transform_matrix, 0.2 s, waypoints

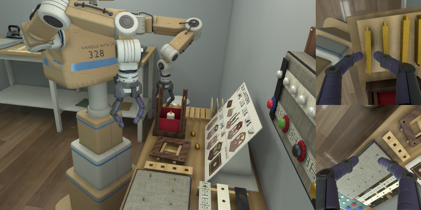R 480 -237 251, -1 0 -100, 29 96 0, 36, tips 0 -26 146, 0 26 146. L 223 286 52, -4 8 -100, 90 43 0, 19, tips 0 18 146, 0 -18 147. Base. Camera 1013 -746 668, -57 70 -43, 77 64 3
right matrix: -0.958 0.287 -0.006 0.480 0.287 0.958 0.000 -0.237 0.006 -0.001 -1.000 0.251; gripper: 0.036; thumb: 0.000 -0.026 0.146; index: 0.000 0.026 0.146
left matrix: -0.426 0.904 -0.036 0.223 0.901 0.427 0.076 0.286 0.084 0.000 -0.996 0.052; gripper: 0.019; thumb: 0.000 0.018 0.146; index: 0.000 -0.018 0.147
base: 0.000 0.000 0.000

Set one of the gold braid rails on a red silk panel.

right matrix: -0.958 0.287 -0.006 0.480 0.287 0.958 0.001 -0.237 0.006 -0.001 -1.000 0.252; thumb: 0.000 -0.027 0.146
left matrix: -0.426 0.904 -0.034 0.224 0.901 0.427 0.074 0.287 0.081 0.000 -0.997 0.042; gripper: 0.018; thumb: 0.000 0.016 0.146; index: 0.000 -0.015 0.147
